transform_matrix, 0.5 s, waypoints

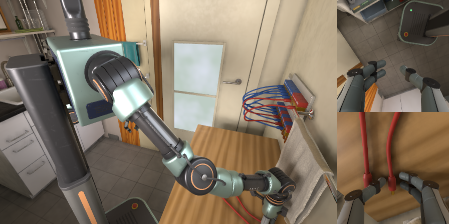R 444 -587 797, 1 -9 -100, 100 10 0, 29, tips 0 -24 145, 12 22 146, -12 23 146. L 279 257 836, 0 0 -100, -99 -10 0, 29, tips 0 24 146, 12 -23 147, -12 -23 146. Base. Camera -65 -652 1523, 50 70 -51, 81 -58 -2
right matrix: -0.099 0.995 0.012 0.444 0.991 0.100 -0.094 -0.587 -0.095 0.003 -0.995 0.797; gripper: 0.029; thumb: 0.000 -0.024 0.145; index: 0.012 0.022 0.146; middle: -0.012 0.023 0.146
left matrix: 0.101 -0.995 -0.001 0.279 -0.995 -0.101 0.000 0.257 0.000 0.001 -1.000 0.836; gripper: 0.029; thumb: 0.000 0.024 0.146; index: 0.012 -0.023 0.147; middle: -0.012 -0.023 0.146
base: 0.000 0.000 0.000

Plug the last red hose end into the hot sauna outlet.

right matrix: -0.089 0.996 0.017 0.443 0.988 0.091 -0.127 -0.587 -0.128 0.005 -0.992 0.795; gripper: 0.022; thumb: 0.000 -0.020 0.145; index: 0.012 0.018 0.147; middle: -0.012 0.019 0.146
left matrix: 0.101 -0.995 -0.002 0.278 -0.995 -0.101 0.000 0.258 0.000 0.002 -1.000 0.836; thumb: 0.000 0.023 0.146
